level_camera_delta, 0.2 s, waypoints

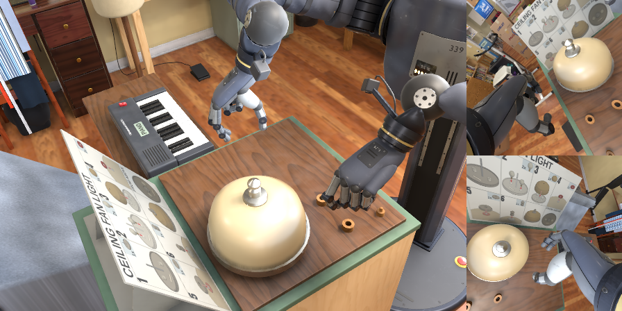R -29 534 659, 24 97 -2, -97 24 4, 60, tips 15 9 125, 24 85 125, 6 84 125, -10 41 66, -21 39 59. L 162 593 503, 0 100 0, 89 0 46, 32, tips 16 -14 108, 16 -79 109, 6 -44 74, -10 -40 66, -21 -39 60. Camera 778, -6 67 74, 100 9 0

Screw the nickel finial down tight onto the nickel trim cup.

R496499539498455512499t499499500i500500500m500500500r500500500l500500500 L500501500500500500501t500500500i500500500m500500500r500500500l501500499
